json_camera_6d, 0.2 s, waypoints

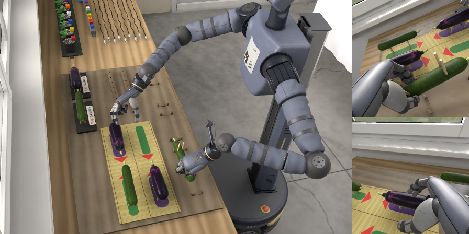R -207 15 1644, 7 99 12, -97 10 -22, 66, tips 15 6 125, 24 87 125, 6 87 125, -10 40 66, -21 39 60. L 44 200 1524, -15 50 85, 93 -22 30, 28, tips 15 -24 124, 24 -67 125, 6 -68 125, -10 -43 56, -22 -42 51. Base. Camera 2042, 6 -72 -69
{"right": {"position": [-0.207, 0.015, 1.644], "rotation": [0.228, 0.102, -0.968, -0.971, 0.097, -0.218], "gripper": 0.066, "thumb": [0.015, 0.006, 0.125], "index": [0.024, 0.087, 0.125], "middle": [0.006, 0.087, 0.125], "ring": [-0.010, 0.040, 0.066], "little": [-0.021, 0.039, 0.060]}, "left": {"position": [0.044, 0.200, 1.524], "rotation": [-0.335, -0.836, 0.435, 0.930, -0.219, 0.296], "gripper": 0.028, "thumb": [0.015, -0.024, 0.124], "index": [0.024, -0.067, 0.125], "middle": [0.006, -0.068, 0.125], "ring": [-0.010, -0.043, 0.056], "little": [-0.022, -0.042, 0.051]}, "base": [0.000, 0.000, 0.000]}

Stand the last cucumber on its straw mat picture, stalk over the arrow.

{"right": {"position": [-0.199, 0.012, 1.650], "rotation": [0.178, -0.048, -0.983, -0.971, 0.155, -0.184], "gripper": 0.066, "thumb": [0.015, 0.006, 0.125], "index": [0.024, 0.087, 0.125], "middle": [0.006, 0.087, 0.125], "ring": [-0.010, 0.040, 0.066], "little": [-0.021, 0.039, 0.060]}, "left": {"position": [0.024, 0.180, 1.541], "rotation": [-0.352, -0.893, 0.279, 0.916, -0.266, 0.302], "gripper": 0.014, "thumb": [0.017, -0.047, 0.117], "index": [0.022, -0.054, 0.122], "middle": [0.006, -0.056, 0.120], "ring": [-0.010, -0.042, 0.056], "little": [-0.021, -0.042, 0.051]}, "base": [0.000, 0.000, 0.000]}
